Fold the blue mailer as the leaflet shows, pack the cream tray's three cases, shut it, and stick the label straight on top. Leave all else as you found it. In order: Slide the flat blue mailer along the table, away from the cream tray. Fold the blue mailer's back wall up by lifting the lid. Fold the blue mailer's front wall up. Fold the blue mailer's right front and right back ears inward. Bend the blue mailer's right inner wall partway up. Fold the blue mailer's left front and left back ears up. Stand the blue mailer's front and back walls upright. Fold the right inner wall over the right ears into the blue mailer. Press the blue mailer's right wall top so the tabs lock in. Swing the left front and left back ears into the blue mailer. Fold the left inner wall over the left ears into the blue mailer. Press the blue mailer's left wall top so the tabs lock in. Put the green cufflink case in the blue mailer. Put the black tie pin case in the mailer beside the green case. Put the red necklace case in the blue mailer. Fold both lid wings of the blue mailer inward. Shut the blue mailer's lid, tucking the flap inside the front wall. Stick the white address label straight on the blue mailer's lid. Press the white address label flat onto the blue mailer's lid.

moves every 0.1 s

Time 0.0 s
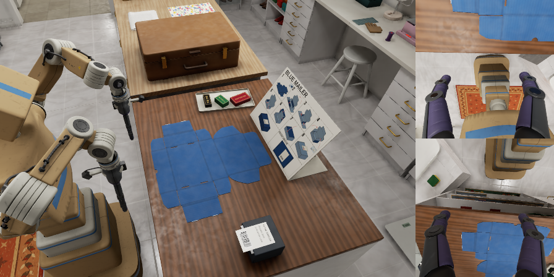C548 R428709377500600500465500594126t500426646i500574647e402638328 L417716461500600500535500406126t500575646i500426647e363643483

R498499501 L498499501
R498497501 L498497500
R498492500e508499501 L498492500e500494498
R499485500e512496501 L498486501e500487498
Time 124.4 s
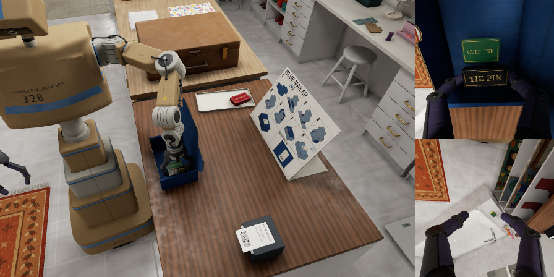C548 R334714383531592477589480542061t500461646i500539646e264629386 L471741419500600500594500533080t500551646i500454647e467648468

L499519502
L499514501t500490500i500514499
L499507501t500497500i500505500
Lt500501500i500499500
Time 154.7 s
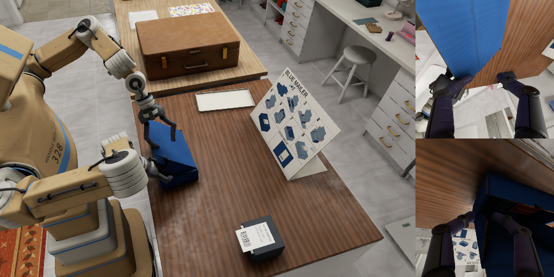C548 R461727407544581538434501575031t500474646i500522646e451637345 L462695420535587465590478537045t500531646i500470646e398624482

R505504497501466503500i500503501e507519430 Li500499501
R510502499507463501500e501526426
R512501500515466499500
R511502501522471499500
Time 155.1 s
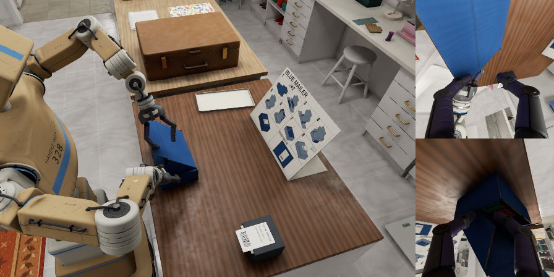C548 R464729407521578560408495540033t500475646i500524647e452647317 L462695419535587465590478537045t500531646i500469647e398624482

R511503501528476499500
R510504500531479498500
R508504499527484498500 Li500500499
R505505500520488499500
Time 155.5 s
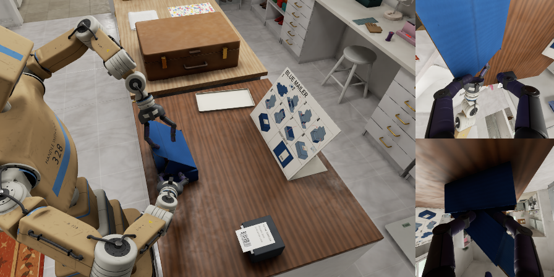C548 R469730408498545589401488504033t500475646i500525647e448664304 L462695419535587465590478537045t500531646i500469647e398624482

R501505501512493500500
R499505501
R498504500501500500500t500500501
hold
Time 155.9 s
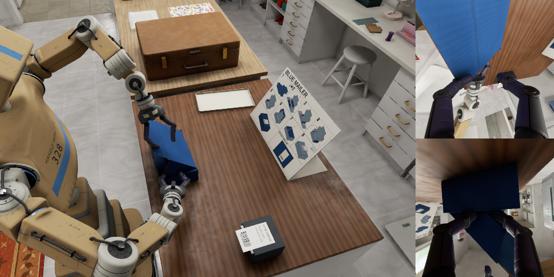C548 R469731408495538592401488499032t500476645i500525647e447669304 L462695419535587465590478537045t500531646i500470646e398624482

hold
Rt500499501
Li500499501
Rt500498501
R497503501 L499498502
L500498502
Rt500497501 L500498502
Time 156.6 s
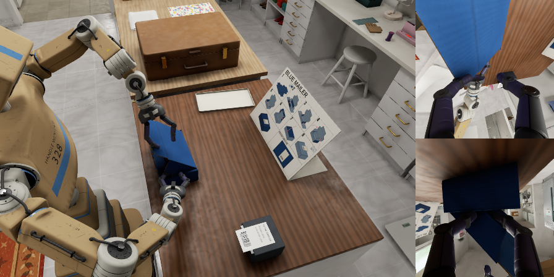C548 R469731408495537593401489499031t500477646i500525647e447669304 L462695420535587465590478537046t500531646i500469647e398624482

hold
hold
L491504500501499498500i500501500
Rt500496501 L485509499501498496500
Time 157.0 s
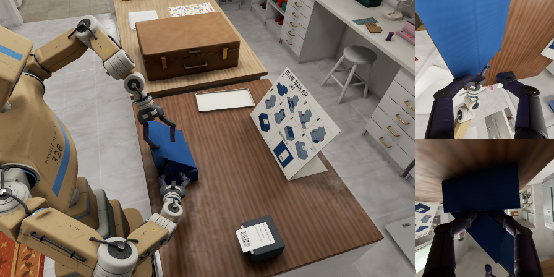C548 R469731408495537593401489499031t500476646i500525647e447669304 L461696419537587467590476538044t500531646i500470647e398624483

L482512498502497495500i500500499
L484513498503497493500
Ri500498499 L486514497504498491500i500497500
L489516498505498490500i500495501
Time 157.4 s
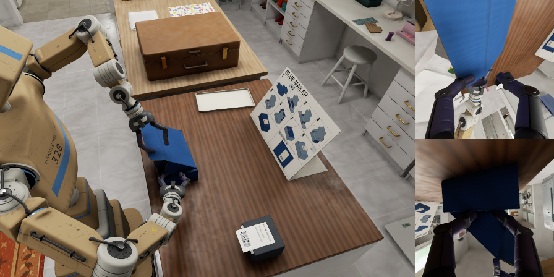C548 R469731408495537593401490499035t500476646i500527648e447669304 L455701418548583472585465540039t500531646i500475645e398625484

L492519499506497489500i500493502
Ri500496498 L495520500506497489500i500491502
Ri500495498 L499520502505498490500i500490502
R499503500499498502500 L503520503505498492500i500489503
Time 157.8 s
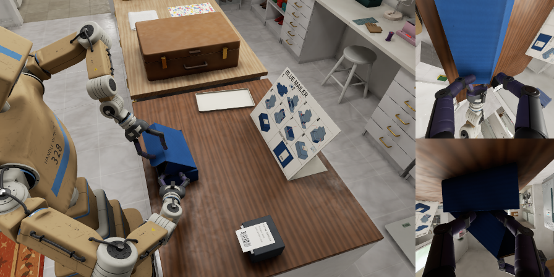C548 R469731408495537593401490499035t500475646i500527647e447669304 L455709418560577480577450540040t500531646i500475645e401628480

R500503499500488501500i500494498 L507519504505497493500i500487503
R501504498502478501500i500493498 L509518504504498493500i500488503
R502504498503473500500t500497500 L507514504503499495500e505509491
R501504498502473500500i500493498 L502511503502499497500
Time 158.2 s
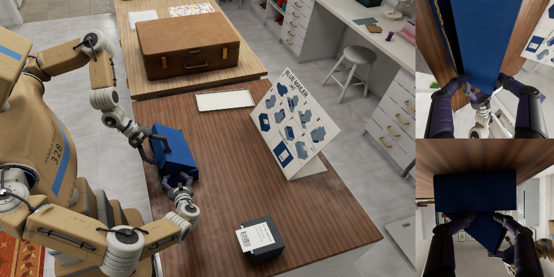C548 R470731407468533589405494468031t500474646i500522646e450671313 L458715419566573485572443539053t500531646i500462648e403632475

R498503499500482500500 L498512501501499497500t500496499i500505499
Rt500499501i500501501 L496515500501499497500t500492498i500514497
Rt500501501i500504502 L496515500t500494499i500513498
L496514500501500499500i500511498
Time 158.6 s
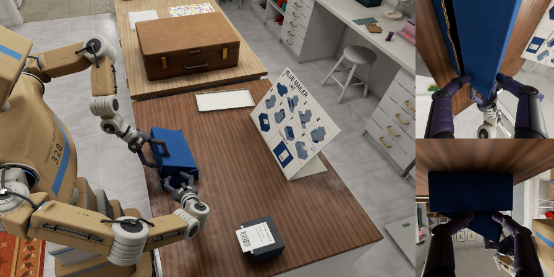C548 R470731406459533585409495458034t500472647i500522646e451673320 L457721419568572486570441539044t500528645i500467647e405636473

Rt500503500 L497514501
Ri500501500 L498513501
Rt500504500 L499509501i500506499
L499505501t500499500i500504499
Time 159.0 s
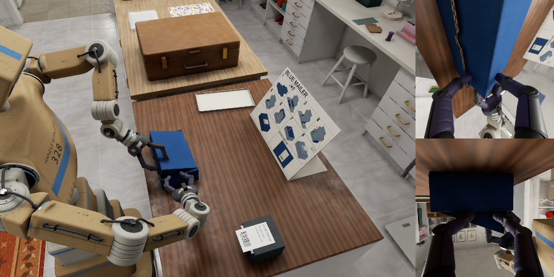C548 R470731406459533585409495459034t500473647i500524647e451673320 L456725419569571486570440539043t500527645i500468646e406640472

Rt500504499 Lt500501500i500503499
Rt500505499 L500501501i500502500
Lt500501501i500501500
Rt500505499 Lt500499500i500503500
Rt500505499 L500500501500500501500t500497500i500505500
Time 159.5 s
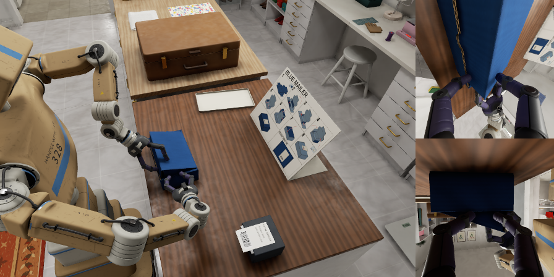C548 R470731406459533585409495459033t500474646i500524647e451673320 L456726419568572486570440539045t500528646i500467646e406640472

Rt500505499 L498498501496502508500
L497496500492504515500t500498500i500504500
Rt500505499 L495496499491505518500t500499500
Rt500505499 L494498498491505519500t500503500i500499500e496500519
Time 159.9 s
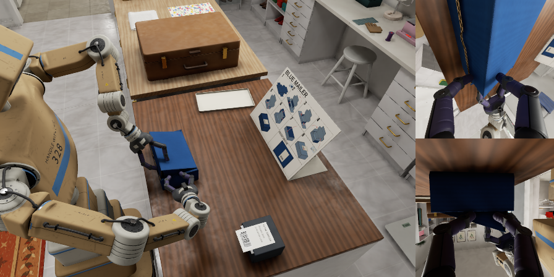C548 R470731406459533585409495459032t500475646i500524647e451673320 L454725418555581477581456540042t500529646i500471646e404639480

L494501498491505518500e497503515
L494504498492505516500t500501500
L494507499494504513500
L495508499495503510500t500497500
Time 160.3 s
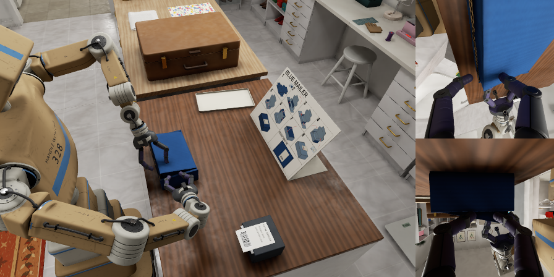C548 R470731406459533585409495458031t500476646i500524647e451673320 L452727417534588466590480538049t500535646i500470646e403640484

L495509499496502508500t500496500
L496509500497502506500t500495500
R496502501 L496509500498502506500t500495500
L496508500498502505500
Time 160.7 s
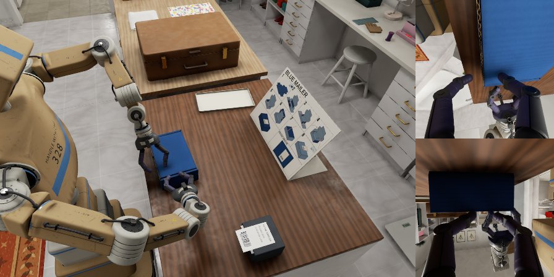C548 R470731406459533585409495458031t500476646i500524647e451673320 L451731417524589461593490536046t500532646i500470646e404644485

L497505500t500496499
L497503501499500502500
Rt500503500
hold
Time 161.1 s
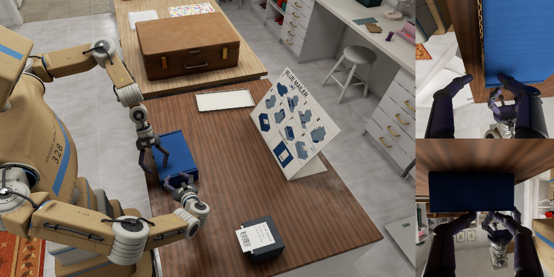C548 R470731406459533585409495458031t500476646i500524647e451673320 L451732417523589459593493536046t500532646i500470646e404645485

R496500500t500502500 L498501502t500496500
R497490493 L500493507499500501500
R499479485t500503499i500499500 L502483514497500501500t500493500i500506500
R504472474499501499500t500504498i500493498 L507479524494501500500t500489500i500512500
